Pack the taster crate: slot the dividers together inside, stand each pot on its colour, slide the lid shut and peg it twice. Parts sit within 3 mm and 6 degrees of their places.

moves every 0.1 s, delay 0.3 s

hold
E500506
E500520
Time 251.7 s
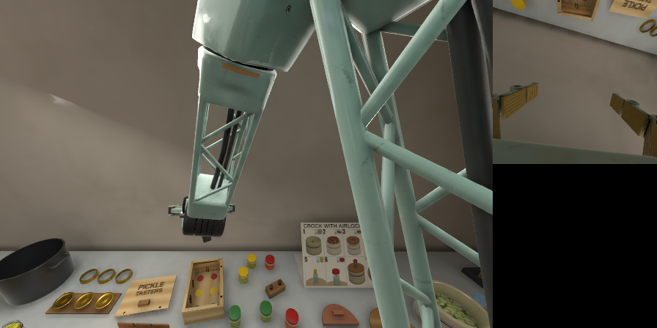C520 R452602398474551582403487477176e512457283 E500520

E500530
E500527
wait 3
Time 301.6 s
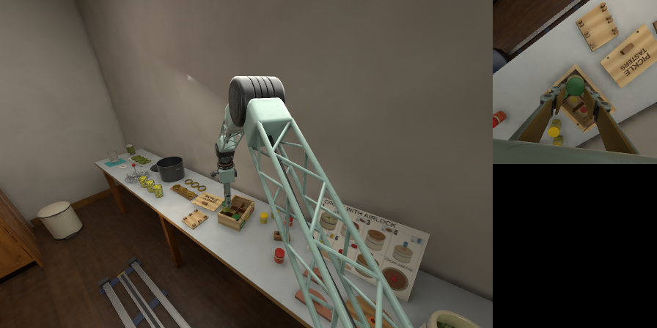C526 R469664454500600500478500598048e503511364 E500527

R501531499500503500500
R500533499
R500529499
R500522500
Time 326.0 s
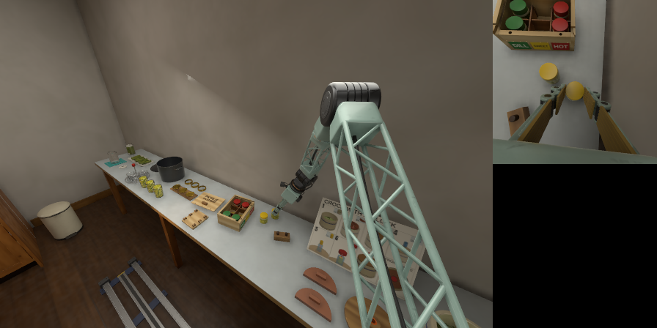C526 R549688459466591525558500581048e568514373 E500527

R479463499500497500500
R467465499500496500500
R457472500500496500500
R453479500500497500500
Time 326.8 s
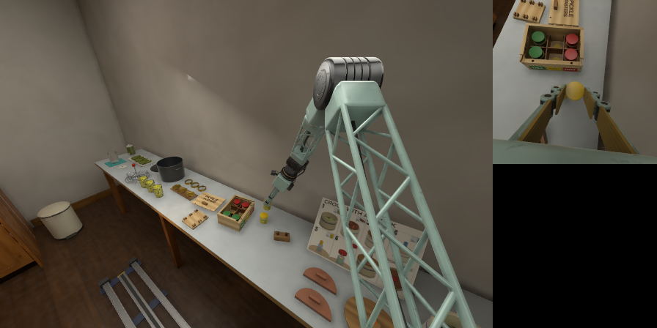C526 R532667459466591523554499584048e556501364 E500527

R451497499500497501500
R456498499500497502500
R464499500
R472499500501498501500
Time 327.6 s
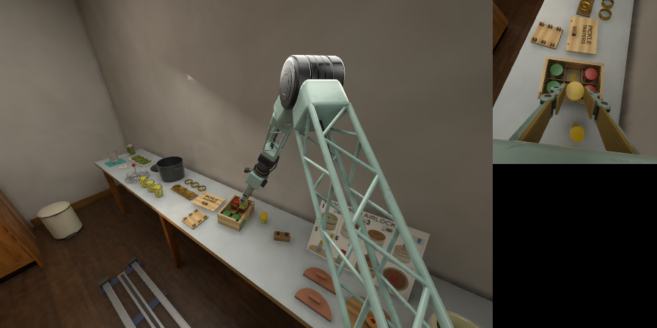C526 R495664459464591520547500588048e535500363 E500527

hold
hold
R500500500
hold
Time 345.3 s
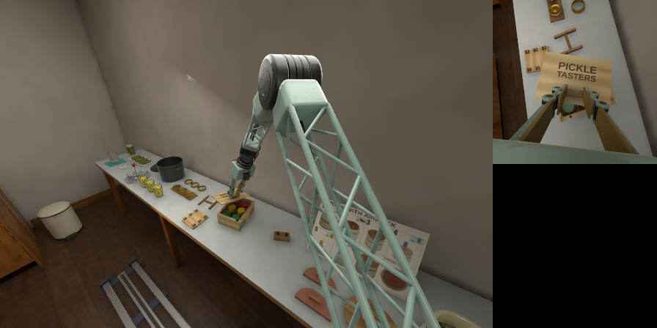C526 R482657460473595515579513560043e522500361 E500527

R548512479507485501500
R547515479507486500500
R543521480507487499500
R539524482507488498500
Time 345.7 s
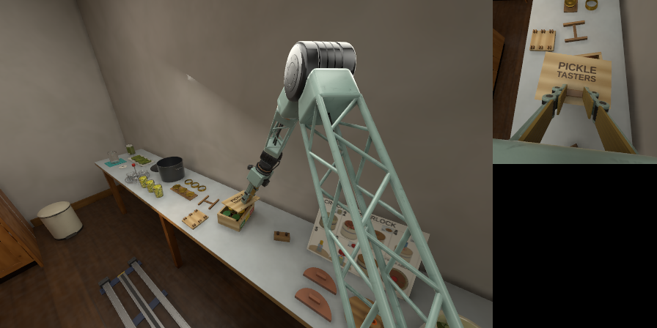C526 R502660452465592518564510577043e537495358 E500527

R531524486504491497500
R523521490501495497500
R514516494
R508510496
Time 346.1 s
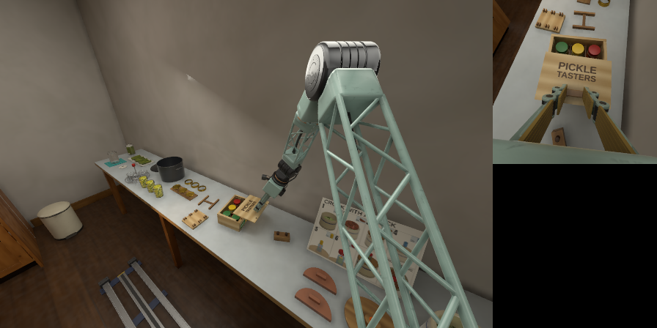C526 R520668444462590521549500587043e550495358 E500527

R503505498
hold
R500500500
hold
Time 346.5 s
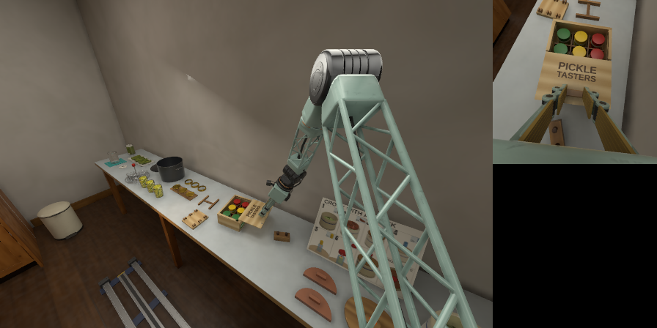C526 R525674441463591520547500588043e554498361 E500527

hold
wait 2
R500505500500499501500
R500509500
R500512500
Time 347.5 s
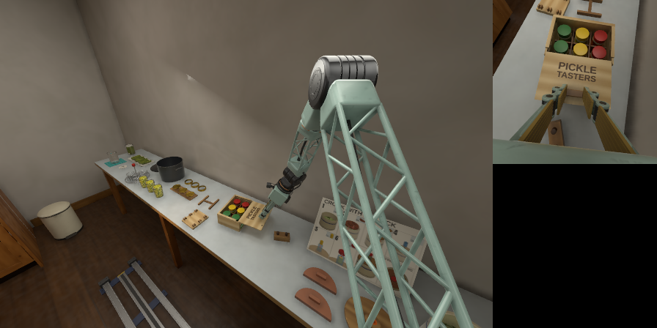C526 R525678441462591519546500589043e554500363 E500527

R487499507
R483500509
R479499511500500501500
R475499513
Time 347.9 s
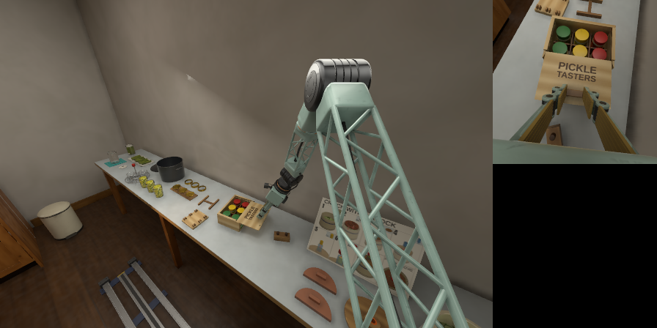C526 R521679443463591519546500589043e552502365 E500527

R474499513
R472499514
R472500514
R473499514
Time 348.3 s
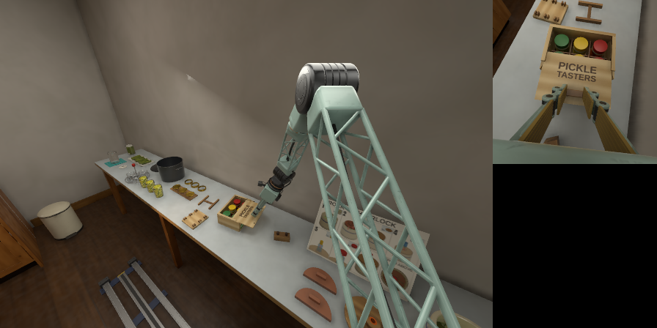C526 R513679448462591519546501589043e547504366 E500527

R474500513
R479499511
R484499509
R489499507
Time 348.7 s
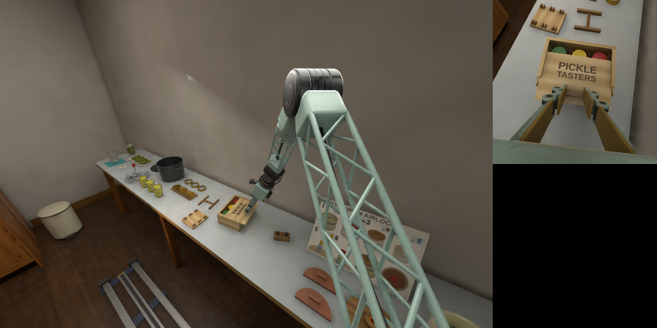C526 R501679454463591519546500589043e539506368 E500527

R492500505
R495500502
hold
R500499500
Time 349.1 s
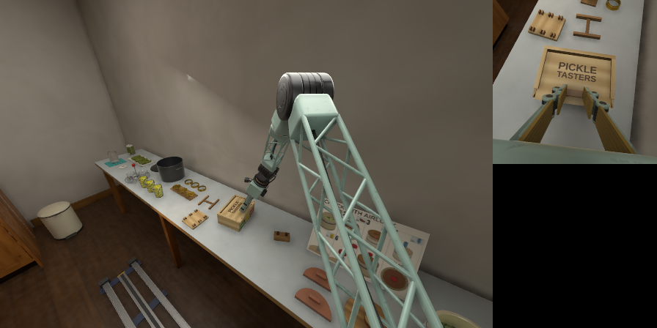C526 R495679457462591519546501589043e535509369 E500527

hold
R500500500500500500517
hold
hold
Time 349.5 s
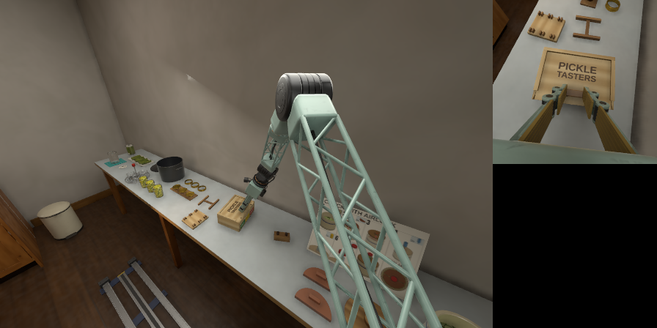C526 R494679457462591519546500589043e534509370 E500527

hold
hold
hold
R500499500
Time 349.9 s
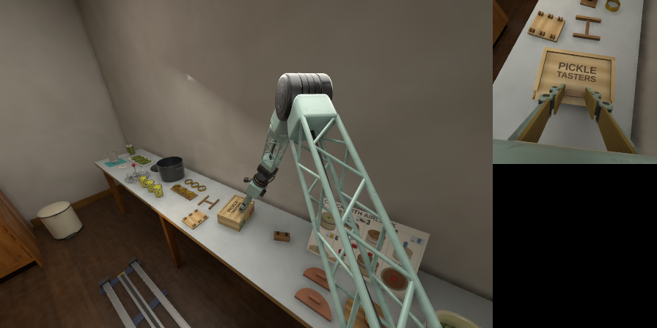C526 R494679457462591519546500589059e534509370 E500527

R500494500
R501488499
R505483496500502499500
R511482492499505497470
R519486485499509495500
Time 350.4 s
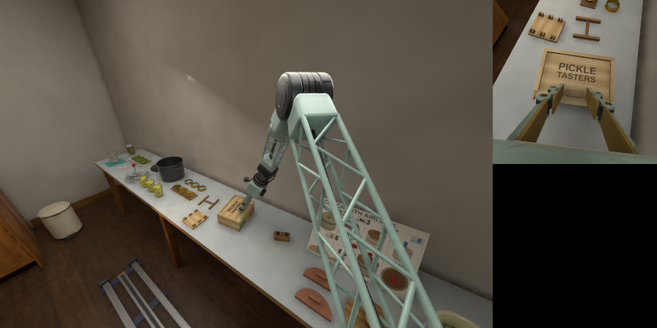C526 R494678457462590519546500589060e534508369 E500527

R525493481498513492500
R528498478498516491500
R528500477499517491500
R529501476500517492500
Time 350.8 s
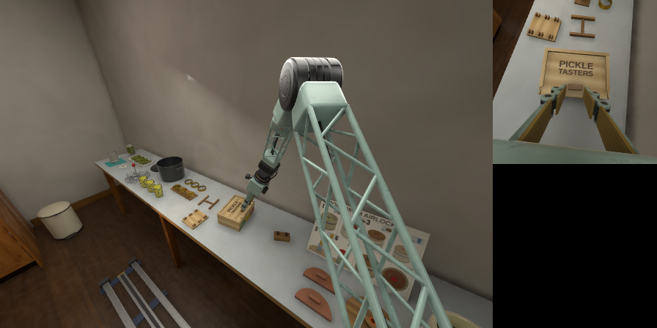C526 R500671453468592522554499584040e535501364 E500527

R529502477501517493500
R527503479501515495500
R524503480502514496500
R525504481502514497500
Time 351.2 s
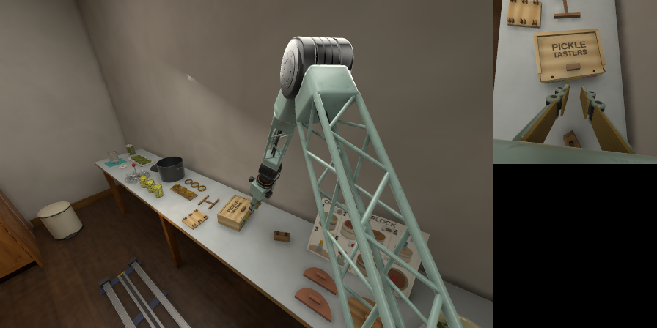C526 R512671444483595528572493569030e534493356 E500527

R527506478503515499500
R531508476503516501500
R529508478503514502500
R525510481502512503500
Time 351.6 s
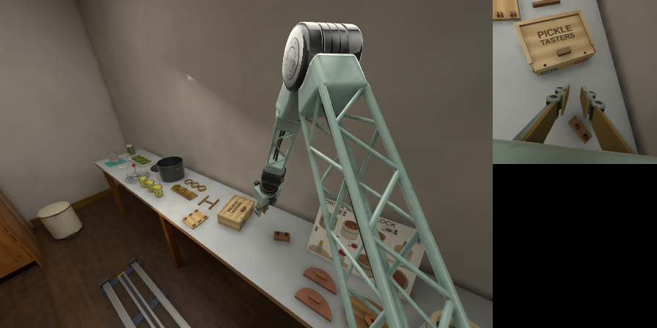C526 R521671436493594534584488552030e534489352 E500527

R521510483502510504500
R522509483502512504500
R525510482502514506500
R523513483501514507500
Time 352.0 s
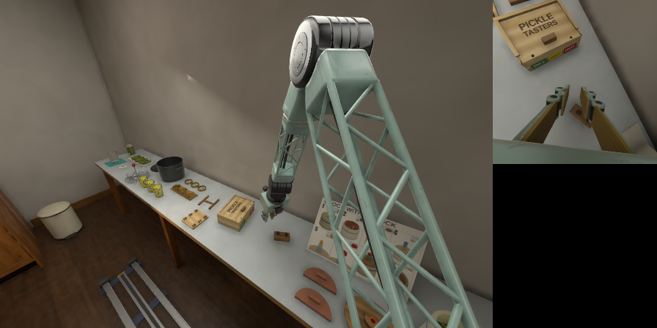C526 R531674428497592539593489534030e538487350 E500527

R520513484500512507500
R514511489500509504500
R510508493499505502500
R505505496
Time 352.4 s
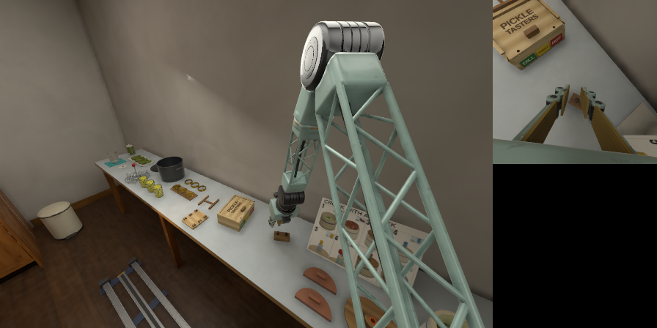C526 R540679421496590543599497516030e544488352 E500527

hold
hold
hold
hold
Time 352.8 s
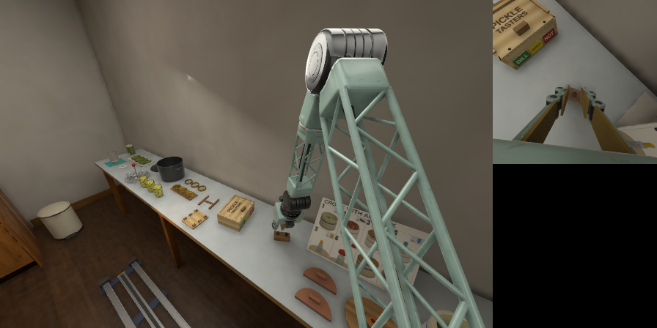C526 R544682418495590542600500510030e548490354 E500527

R500505500
R500510500
R500517500
R500519500
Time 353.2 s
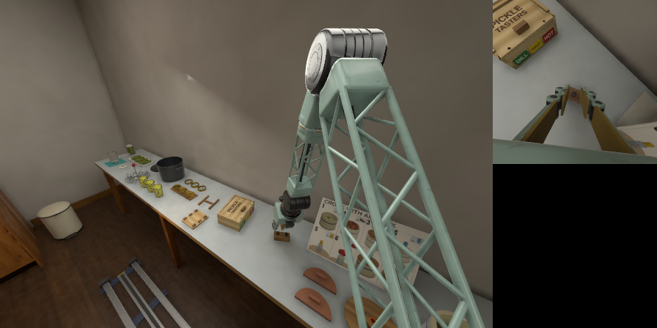C526 R544682418496591542600500510030e548490354 E500527

R500516500
R500510500
R500503500
hold
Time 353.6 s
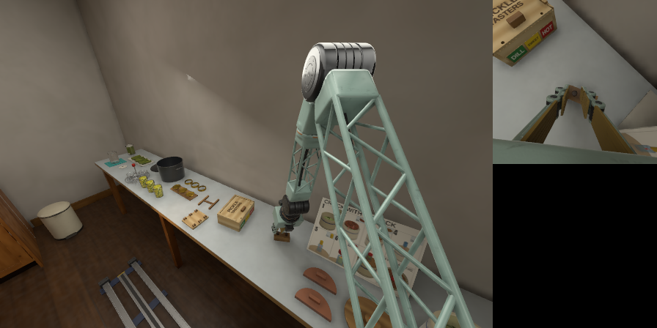C526 R544689418496591542599500510030e548495359 E500527

hold
R500500500500500500478
hold
hold
hold
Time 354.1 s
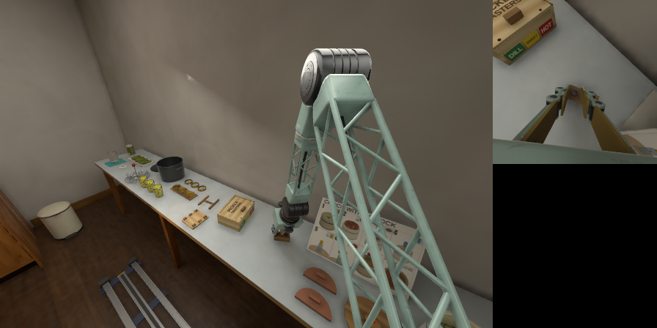C526 R544690418496591542599500510030e548497361 E500527

hold
hold
hold
hold
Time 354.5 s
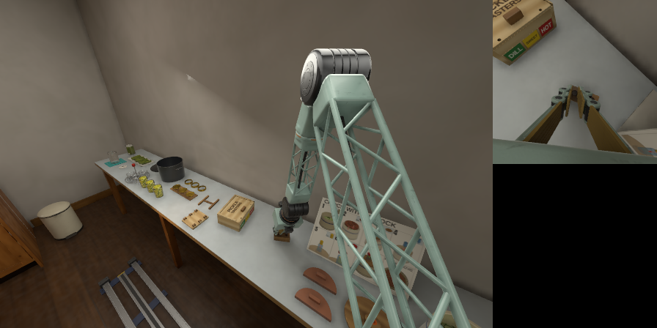C526 R544690418496591542599500510014e548498361 E500527

R500494500
R500486500
R499476501
R497469505500501501500
R488469515500503503500
R479472528499505504500
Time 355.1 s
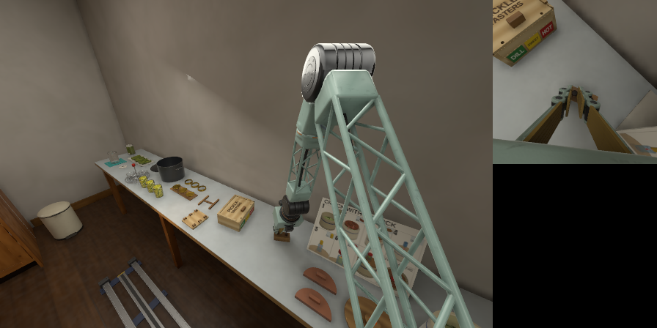C526 R544687418496591542600500510014e548495359 E500527

R471480539498506504500
R468485542498506503500
R470491539499505502500
R474495534499505502500
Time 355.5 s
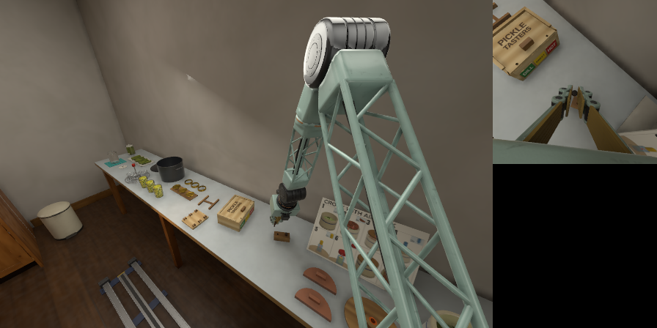C526 R538675426494591541600504505014e546487351 E500527

R476496532500505501500
R474497537500506500500
R470498543501508498500
R469498545502509496500
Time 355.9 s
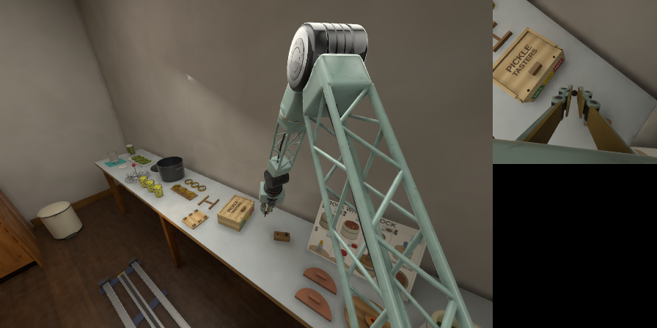C526 R526671441496592538600506496014e537489352 E500527

R469496547503510495500
R473497541503508495500
R481498531505506497500
R488498521
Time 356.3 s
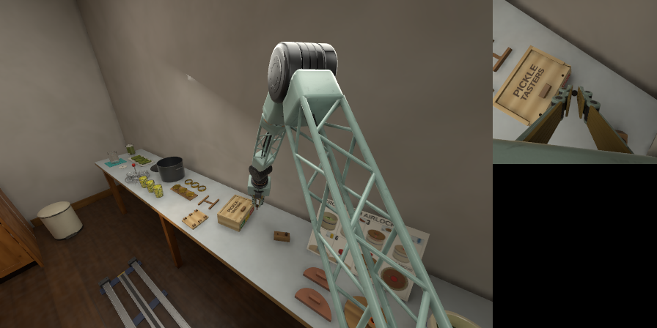C526 R514671457503593537599503485014e527496357 E500527

R492499513
R497500506
hold
R500500500501500500500
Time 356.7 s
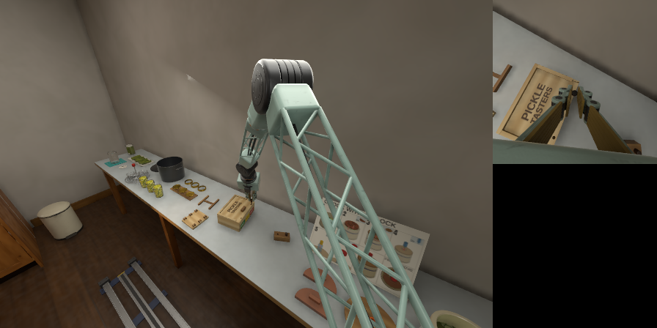C526 R506670469510591540597500478014e518502361 E500527

hold
hold
R501500500
hold
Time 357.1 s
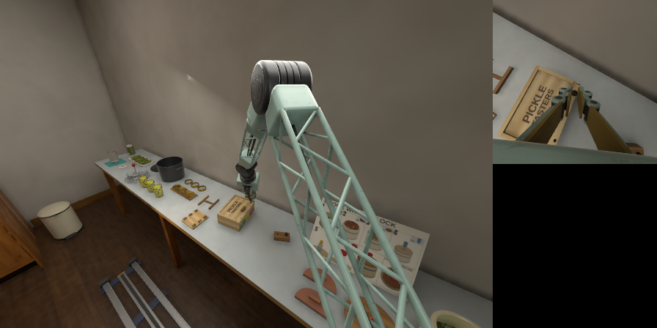C526 R506670470509591541598500478014e517503362 E500527

hold
hold
R500504500
R500508500
R500512500
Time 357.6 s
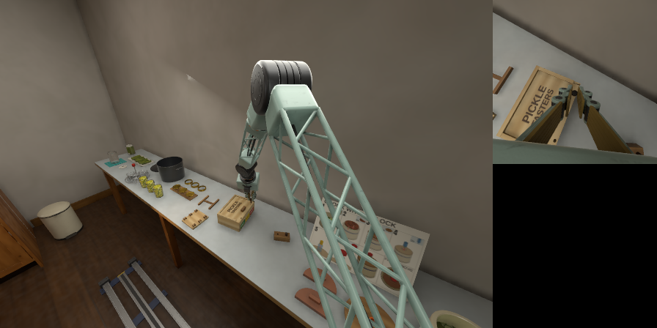C526 R506670470509591541598500478014e517503362 E500527

R500513500
R500514500
R500514500
R500511500
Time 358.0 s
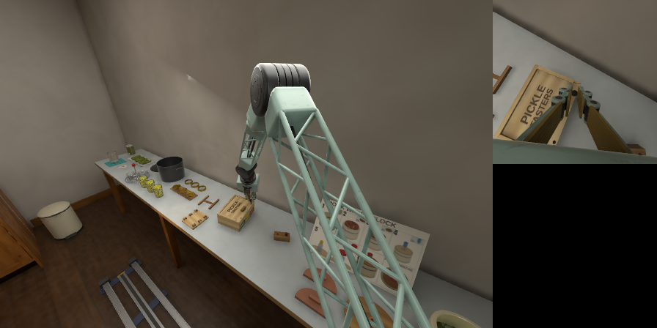C526 R506673470509591541598500478014e517505363 E500527

R500507500
R500504500
hold
hold
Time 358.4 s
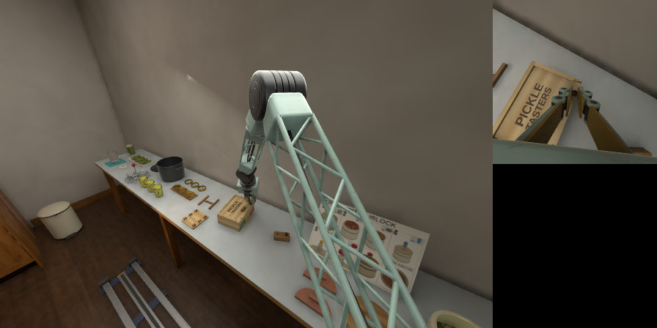C526 R506678470509591541597500478014e516508366 E500527

R500501500500500500512
hold
hold
hold
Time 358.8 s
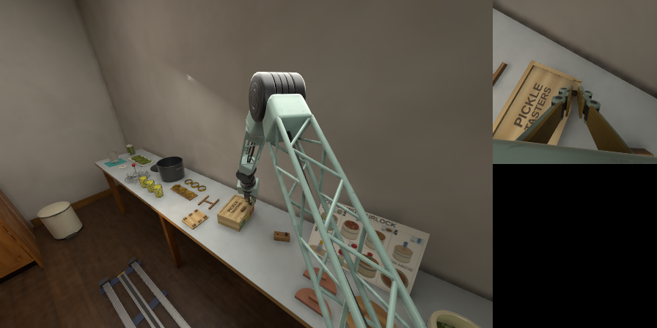C526 R506679470509591541598500478014e516509366 E500527

hold
hold
R500497500
R500491500
R503486497
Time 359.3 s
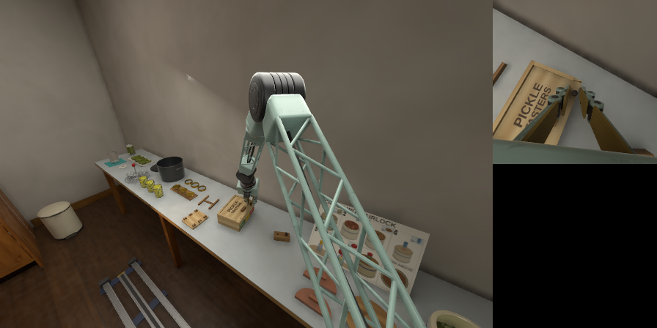C526 R506679470509591541598500478026e516509366 E500527

R508483491499499500500
R517485483498497501500
R525491474498495503500
R532496466498493504500
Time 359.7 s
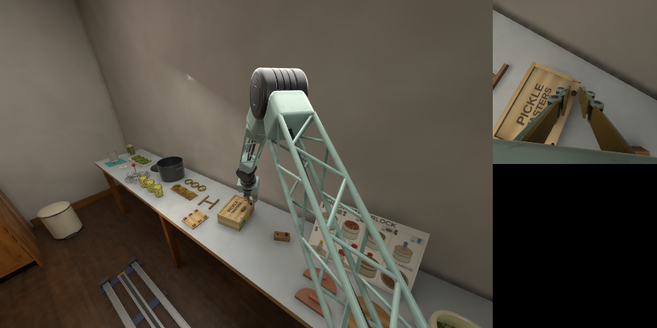C526 R507676469509591541598500478026e517506364 E500527

R535500461498491503500
R537501460498491503504
R537503459498492502500
R535504461499493502500
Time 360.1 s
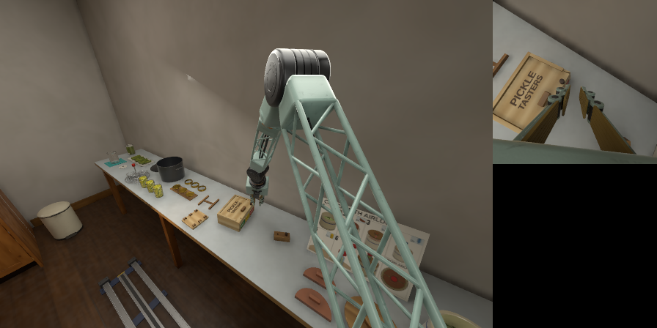C526 R517672458503591540599503486026e525498359 E500527

R530506464500494501500
R528509466500495500500
R529511464501495498500
R532510462502495497500
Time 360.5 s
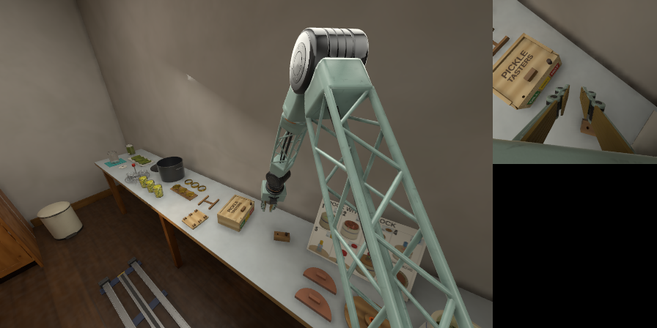C526 R532671443495591540600506498030e539490354 E500527

R535511462501494497500
R533513465501495497500
R525515473500496497500
R519514479499498496500
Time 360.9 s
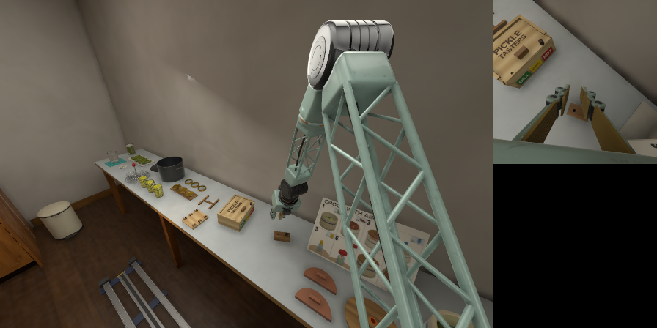C526 R545675428494590543600504505030e548488352 E500527

R514510487
R508507492
R504504496498500499500
R501502499
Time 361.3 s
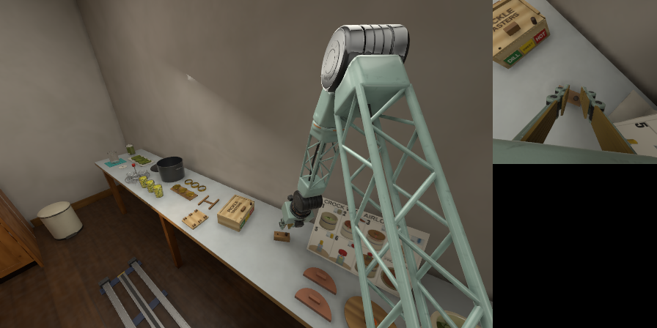C526 R554680417495590544599501510030e556489353 E500527

hold
hold
hold
R500505500500501500500
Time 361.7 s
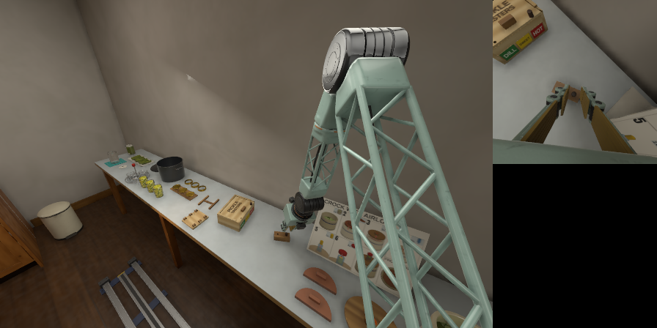C526 R556682416496591542599500511030e558490354 E500527

R500511500
R500517500
R500518500
R500515500
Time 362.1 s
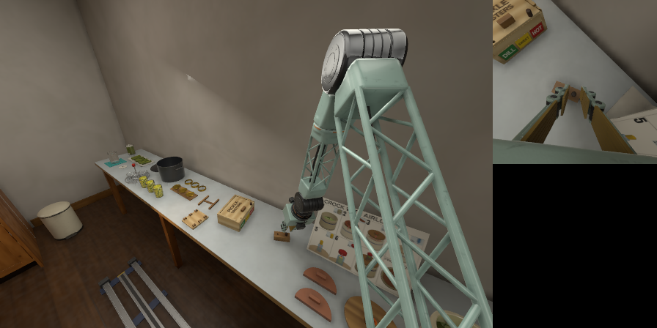C526 R556683416496591542600500510030e558491354 E500527

R500511500
hold
hold
hold
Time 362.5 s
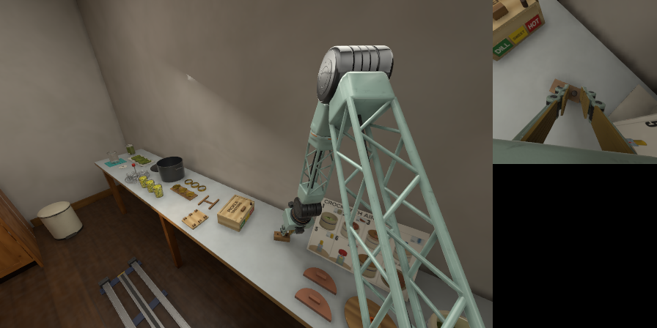C526 R556690416496591542600500510030e558496360 E500527

R499500500500500500478
R500501500
hold
hold
hold
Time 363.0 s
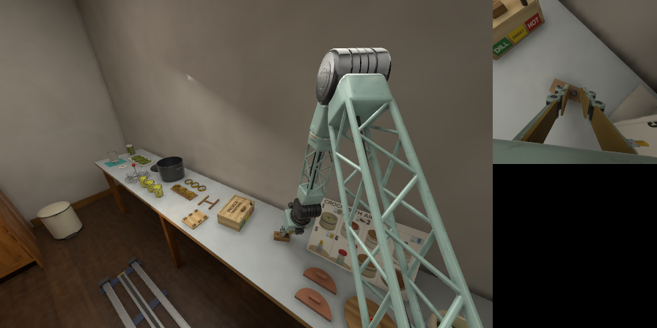C526 R556690416496591542600500510030e558497361 E500527

hold
hold
hold
R500494500
R499487500
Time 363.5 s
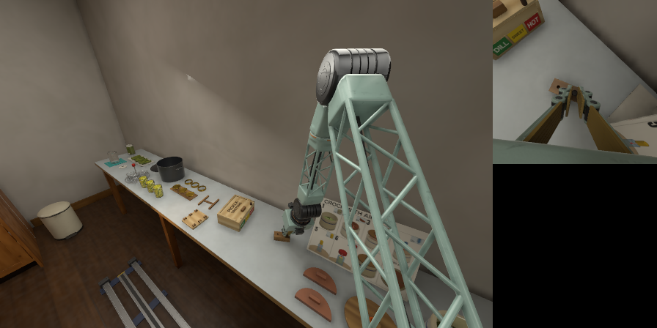C526 R556690416496591542600500510014e558497361 E500527

R499477500
R496472501500501501500
R485470505499502503500
R472472509498504505500
R464479512497505505500
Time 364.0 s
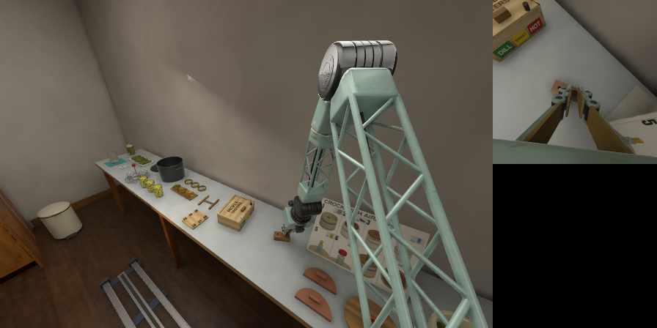C526 R556686416496590542600500510014e557493357 E500527

R461486513496505505500
R463492513497504504500
R468495511497503502500
R471496509498503502500
